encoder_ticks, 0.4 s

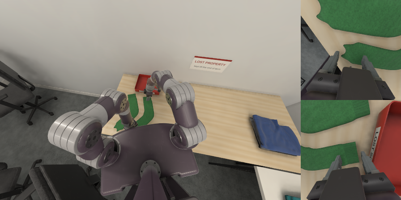R joints -10 57 46 48 21 29 -95, 505 -74 805, 1 18 -98, 100 -5 0, 62. L joints -29 14 92 81 0 -7 64, 221 98 802, -1 0 -100, 57 -82 0, 72. Torso joints 799. Base. Camera 7 -12 1656, 47 -9 -88, -18 -98 0
1938,2692,2567,2589,2284,2381,962,62,1714,2210,3093,2966,2043,1973,2780,72,799,0,0,2048

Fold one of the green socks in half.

1941,2745,2538,2577,2292,2369,950,62,1711,2306,3055,2941,2049,1938,2768,72,800,0,0,2048
